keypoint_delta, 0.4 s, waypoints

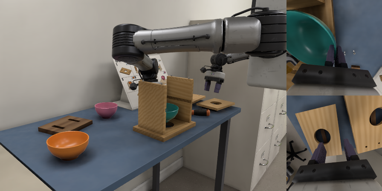R 393 275 1278, -20 97 -17, -66 0 75, 52. L 45 290 994, 10 98 -19, -51 21 83, 7. Base. Camera 368, 0 24 97, 100 -1 0

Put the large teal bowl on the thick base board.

R500499500 L516519484507498492500500503 B500500500
